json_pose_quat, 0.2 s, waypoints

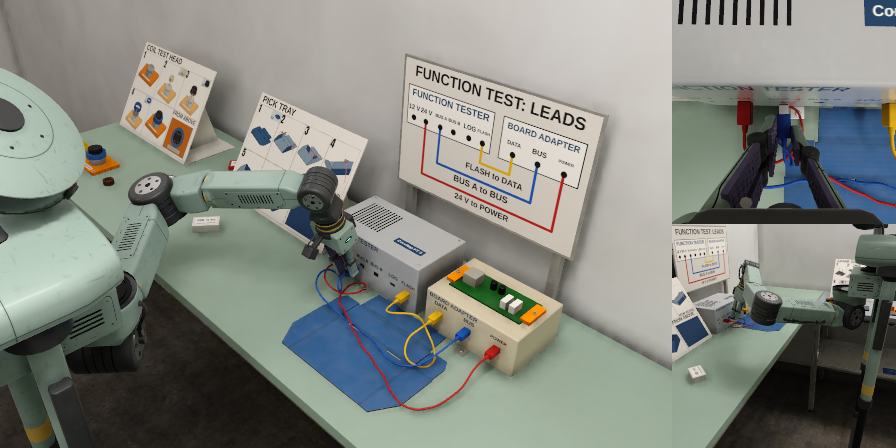R 759 -44 69, 36 0 -93, 1 -100 0, 16. Base. Camera -49 -868 909, 58 62 -53, 73 -68 0
{"arm": {"position": [0.759, -0.044, 0.069], "rotation": [0.001, -0.983, -0.003, -0.181], "gripper": 0.016}, "base": [0.000, 0.000, 0.000]}

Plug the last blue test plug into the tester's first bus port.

{"arm": {"position": [0.765, -0.044, 0.069], "rotation": [0.001, -0.983, -0.003, -0.182], "gripper": 0.000}}
